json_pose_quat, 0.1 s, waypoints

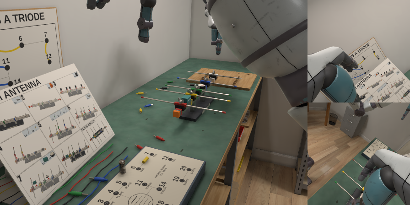R 576 -110 283, -8 -3 -100, -25 97 -1, 32, tips 21 22 153, 22 94 154, 8 54 93. L 625 548 453, 42 -7 -91, -89 16 -42, 119, tips 21 14 152, 30 -130 154, 6 -130 154. Base. Camera 286 1056 498, 42 -83 -37, -89 -45 0
{"right": {"position": [0.576, -0.110, 0.283], "rotation": [0.043, 0.126, -0.991, 0.009], "gripper": 0.032, "thumb": [0.021, 0.022, 0.153], "index": [0.022, 0.094, 0.154], "middle": [0.008, 0.054, 0.093]}, "left": {"position": [0.625, 0.548, 0.453], "rotation": [0.140, -0.629, 0.747, -0.165], "gripper": 0.119, "thumb": [0.021, 0.014, 0.152], "index": [0.030, -0.130, 0.154], "middle": [0.006, -0.130, 0.154]}, "base": [0.000, 0.000, 0.000]}

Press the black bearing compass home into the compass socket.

{"done": true}
